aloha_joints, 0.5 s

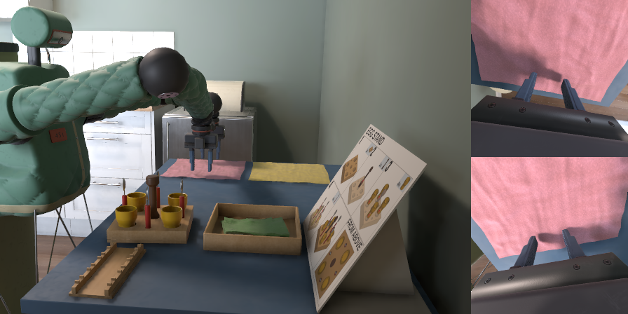R joints 107 7 -104 111 -78 73 4, 545 213 32, -1 0 -100, 99 12 -1, 51. L joints 101 83 -100 134 91 -90 -32, 522 412 31, 0 0 -100, -99 -12 0, 50. Torso joints 462. Base. Camera 994 -1276 419, -21 95 -22, 98 22 2
[1.766, 1.444, -1.744, 2.342, 1.596, -1.567, -0.559, 0.45, 1.868, 0.118, -1.813, 1.940, -1.363, 1.273, 0.067, 0.46, 0.462, 0.000, 0.000, 0.000]

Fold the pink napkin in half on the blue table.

[1.744, 1.441, -1.753, 2.342, 1.572, -1.555, -0.556, 0.45, 1.862, 0.112, -1.836, 1.940, -1.378, 1.251, 0.071, 0.46, 0.461, 0.000, 0.000, 0.000]
